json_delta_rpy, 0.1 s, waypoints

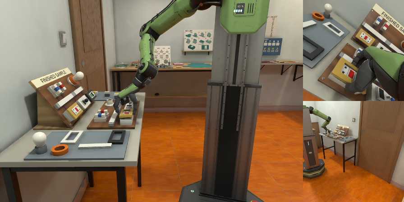R 224 -481 857, 2 -1 -100, 32 -95 1, 52, tips 14 12 124, 24 79 125, 6 79 125, -10 43 56. Base. Camera 1120 -71 1200, -91 -29 -28, -30 95 -1

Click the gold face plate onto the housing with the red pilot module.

{"arm": {"position": {"x": -0.4, "y": -1.1, "z": -1.7}, "rotation": {"roll": -0.5, "pitch": -0.5, "yaw": 0.3}, "grip": 0.40, "thumb": {"thumb_x": 2.0, "thumb_y": 26.9, "thumb_z": -4.8}, "index": {"index_x": -1.0, "index_y": -13.2, "index_z": -1.8}, "middle": {"middle_x": -0.3, "middle_y": -14.1, "middle_z": -3.0}, "ring": {"ring_x": 0.0, "ring_y": 0.1, "ring_z": 0.0}}, "base": {"forward": 0.8, "left": 0.0, "turn_left": 0.0}}
